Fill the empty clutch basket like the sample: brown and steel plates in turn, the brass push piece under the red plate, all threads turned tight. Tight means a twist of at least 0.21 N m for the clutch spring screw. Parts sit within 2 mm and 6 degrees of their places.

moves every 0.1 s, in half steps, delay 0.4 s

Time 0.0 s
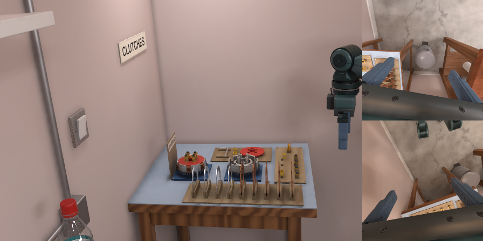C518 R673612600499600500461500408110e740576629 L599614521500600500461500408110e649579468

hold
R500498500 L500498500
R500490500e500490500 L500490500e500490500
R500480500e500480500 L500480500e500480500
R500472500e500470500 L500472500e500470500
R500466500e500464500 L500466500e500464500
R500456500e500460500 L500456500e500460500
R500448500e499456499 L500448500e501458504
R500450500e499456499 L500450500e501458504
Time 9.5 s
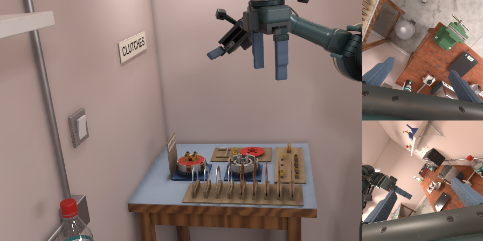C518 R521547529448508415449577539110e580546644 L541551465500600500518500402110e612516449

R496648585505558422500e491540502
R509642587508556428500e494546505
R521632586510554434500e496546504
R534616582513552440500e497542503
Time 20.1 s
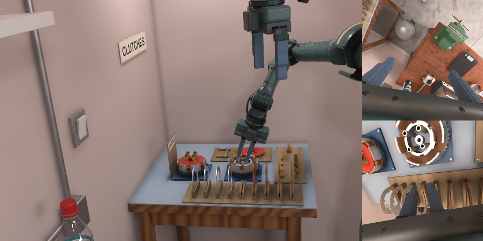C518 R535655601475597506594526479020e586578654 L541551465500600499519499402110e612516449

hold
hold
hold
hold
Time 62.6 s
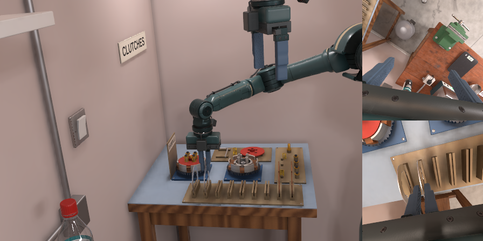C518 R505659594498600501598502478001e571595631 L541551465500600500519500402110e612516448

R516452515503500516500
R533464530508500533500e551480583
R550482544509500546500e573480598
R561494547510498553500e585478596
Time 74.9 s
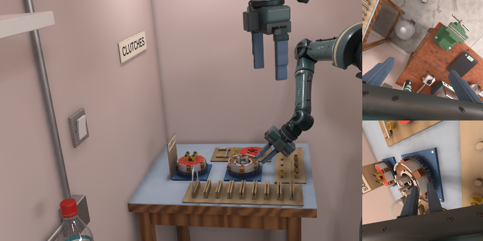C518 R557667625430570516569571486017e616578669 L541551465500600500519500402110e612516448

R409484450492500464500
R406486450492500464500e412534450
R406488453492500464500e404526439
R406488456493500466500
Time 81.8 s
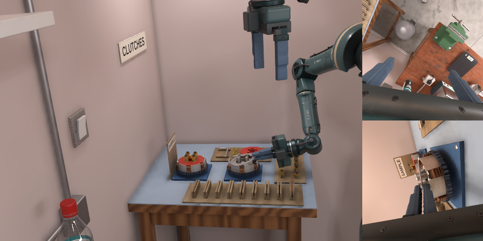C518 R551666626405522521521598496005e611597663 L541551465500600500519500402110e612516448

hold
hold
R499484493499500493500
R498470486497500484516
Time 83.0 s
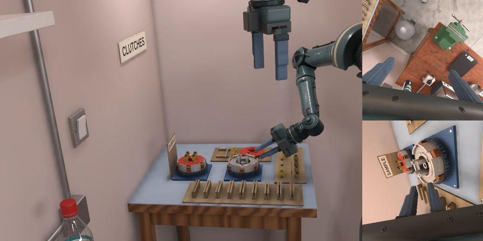C518 R555658614423562517561578487021e611586667 L541551465500600500519499402110e612516448

R545476427487500444500
R553478422490500444500e435522461
R558488424490500450500e437524454
R554498432492500459500
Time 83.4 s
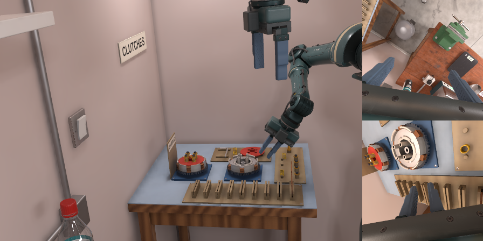C518 R559654601451587511585550482021e604586664 L541551465500600500519499402110e612516448

R542508451494500470500
R526514469497502481500
R513512485498502491500
hold
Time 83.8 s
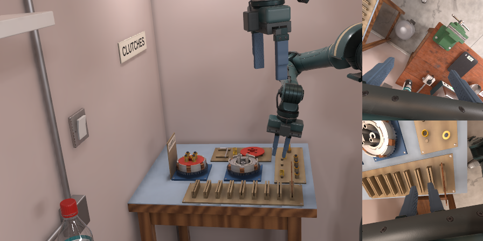C518 R570650585487599503597513479021e591592655 L541551465500600500519499402110e612516448

hold
hold
R500512500
R500524500
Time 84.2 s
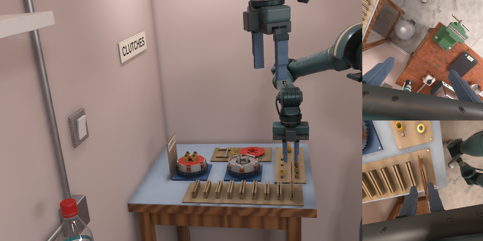C518 R575652578499600500598501478021e589594652 L541551465500600500519500402110e612516448

R500526500
R500522500
R500514500
R500508500501500501479
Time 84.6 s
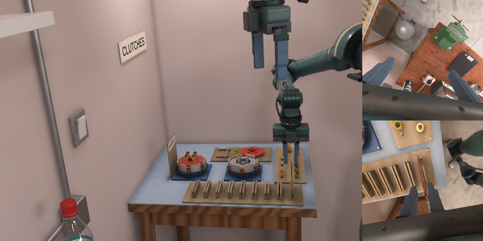C518 R575655578499600500598501478021e589595652 L541551465500600500519500402110e612516448

hold
R501500499
hold
hold
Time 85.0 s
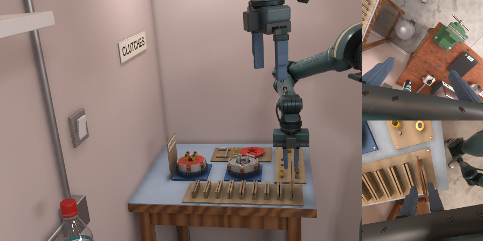C518 R575658579498600501598502478021e590597651 L541551465500600500519500402110e612516448

hold
hold
hold
R500496500
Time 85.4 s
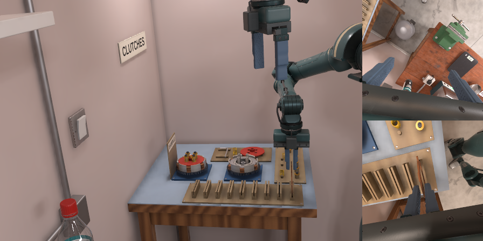C518 R575658578498600501598502478002e589597651 L541551465500600500519500402110e612516448

R500476500
R494454503500500503500
R469452517503500519500
R440462535508500539500
R425476549510500550500
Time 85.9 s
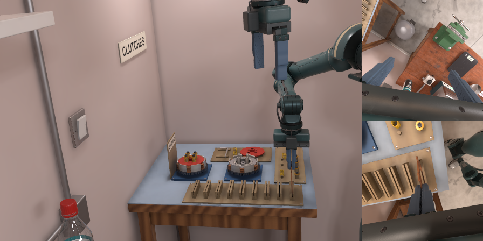C518 R576658578499600501598502478001e589596651 L541551465500600500519500402110e612516448

R422488557512500554500
R426498564511500557500
R434504568511500557500
R447508572513500559500
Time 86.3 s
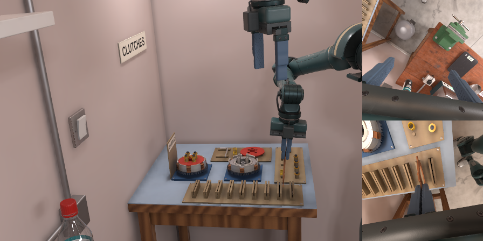C518 R567648583479598505595521479002e592591656 L541551465500600500519500402110e612516448

R459514580513500559500
R476520587513500559500
R494524586513500556500
R510526580510498550500
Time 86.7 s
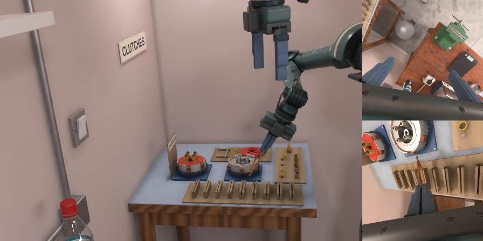C518 R552648598441580513578560483001e602588663 L541551465500600500519500402110e612516448

R518524570511498544500
R517516549507498534500
R511510530505500523500
R505506514
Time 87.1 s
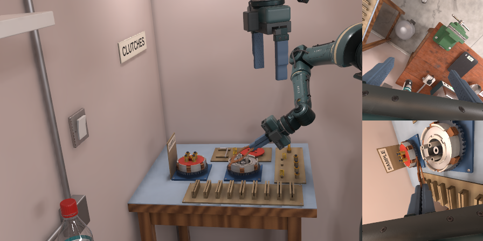C518 R548653617414547519546588490001e612586667 L541551465500600500519500402110e612516448

hold
R500500500501500501500
hold
hold
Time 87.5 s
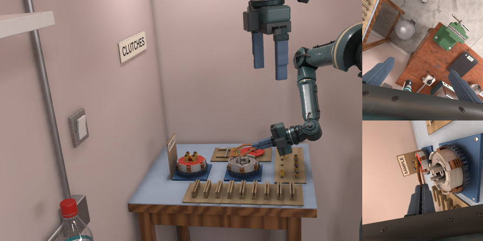C518 R551656626405526520525597495001e613589667 L541551465500600500519500402110e612516448

R497516500500500503500e486514491
R497534500500502506500e482530486
R497534500500502506500
R500528500
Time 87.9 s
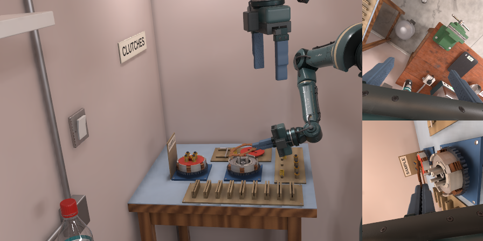C518 R551656626405525520525597496001e613589667 L541551465500600500519500402110e612516448

R500524500
R500522500500500500510
R500512500500500500507
hold
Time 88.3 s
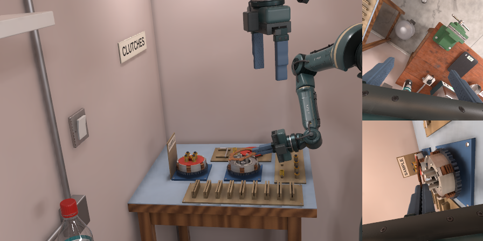C518 R551663627405522521521598496001e610595664 L541551465500600500519499402110e612516449

hold
hold
R509500498
R516500497
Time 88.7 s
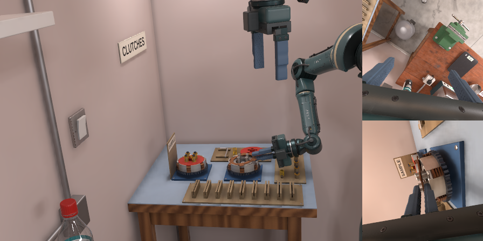C518 R551666627405522521521598496007e610597663 L541551465500600500519500402110e612516449

R519500497
R516500497
R511502498
hold
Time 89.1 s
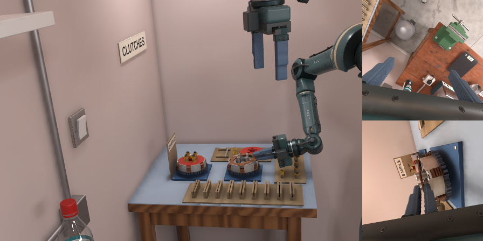C518 R552666626405522521521598496007e610597663 L541551465500600500519500402110e612516449

hold
hold
R499488499
R499478499
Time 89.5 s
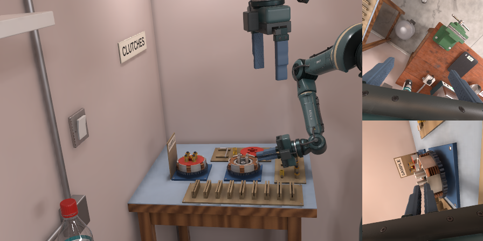C518 R555666626405522521521598496007e611598663 L541551465500600500519500402110e612516449

R500482500
hold
hold
hold
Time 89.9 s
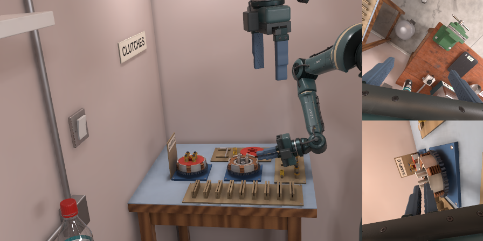C518 R555663626405522521521598496007e611596664 L541551465500600500519500402110e612516449

hold
Re485496495
Re474494492
Re472494490
Re472494490
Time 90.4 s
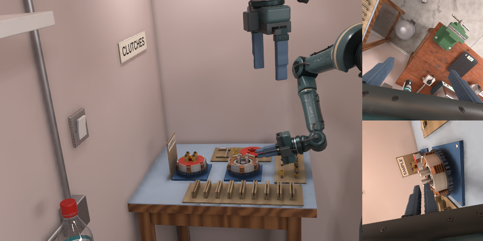C518 R555663626405522521521598496007e611596664 L541551465500600500519500402110e612516449

Re472492490
Re474494489
Re472494487
Re471492489
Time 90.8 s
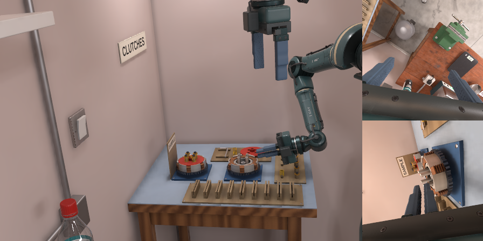C518 R555663625405522521521598496007e605594662 L541551465500600500519500402110e612516448

R499500501
hold
hold
R513502515490508492514
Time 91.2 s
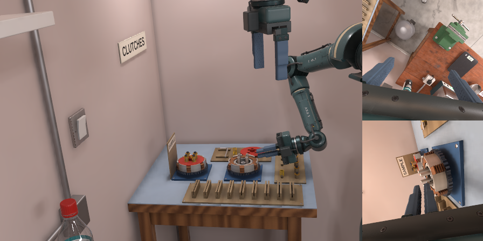C518 R555663626405522521521598496007e599592660 L541551465500600500519500402110e612516448

R525504531478516485500e538474527
R536508546470522476500e563460540
R544510555463526468500e576440545
R547508558462528464500e575428538
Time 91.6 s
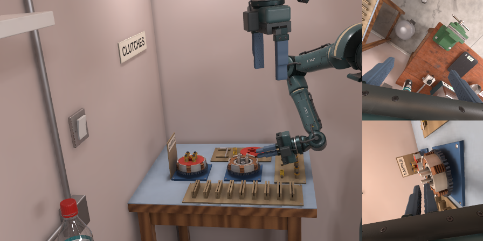C518 R557663628407527524525596490012e600591660 L541551465500600500519500402110e612516448

R548508556464528463500
R550510555467526460500
R551510556467524457500
R551510553468522456500
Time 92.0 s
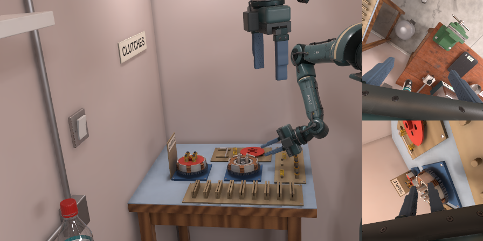C518 R566665639422554530541581459021e615579669 L541551465500600500518500402110e612516448

R554510551470520455500
R550508544472518458500e523438493
R545506540475516461500e491440490
R541506536479512462500e474448489
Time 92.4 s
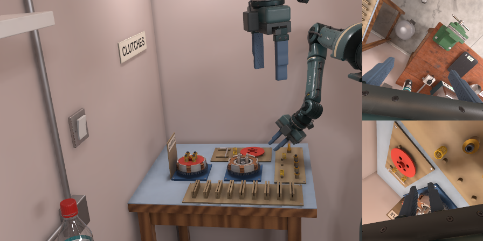C518 R576667650445579527551557436021e632563672 L541551465500600500519500402110e612516448

R534504529482508468500e468460489
R531502526484508471500e462466488
R531502526486508472500e448468485
R527502521486506475500e453478486
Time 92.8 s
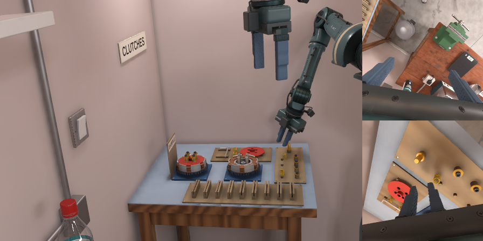C518 R586668659474595515556527422021e633551670 L541551465500600500519500402110e612516448

R522502518488504478500
R514500509492502488500
R507500502496500496500
hold
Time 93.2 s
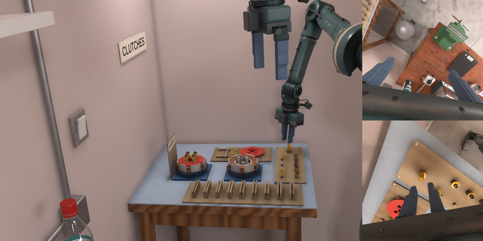C518 R592668665494600505555507417021e623544667 L541551465500600500519499402110e612516448

hold
hold
hold
R501500499
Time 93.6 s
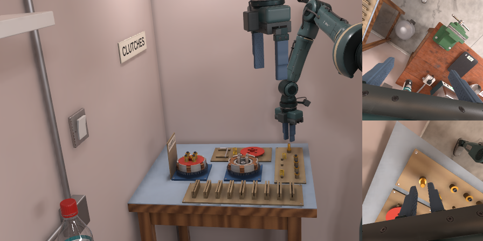C518 R593668666499600501555502417021e623544667 L541551465500600500519500402110e612516448

R503500497
hold
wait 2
R499512501
R497524500
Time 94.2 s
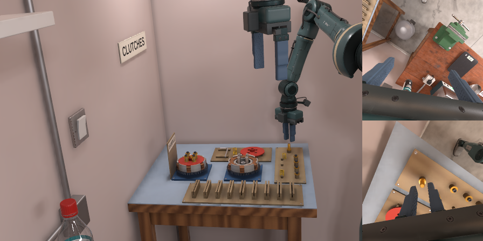C518 R593668666499600501555502417021e623544667 L541551465500600500519500402110e612516448

R496524501
R497520500
R497512500
R499506499500500500478
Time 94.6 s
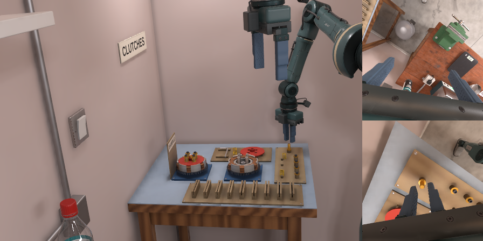C518 R593671666499600501555502416021e622547668 L541551465500600500519500402110e612516448

R500502500
hold
hold
R500496500
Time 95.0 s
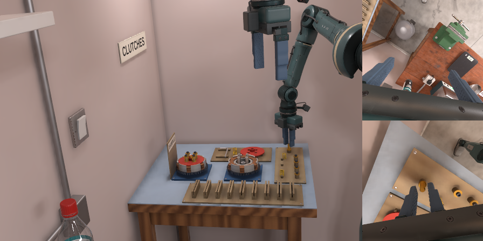C518 R593674666499600501555501416019e621550668 L541551465500600500519500402110e612516448

R496480498
R489462494
R466450474
R439444453
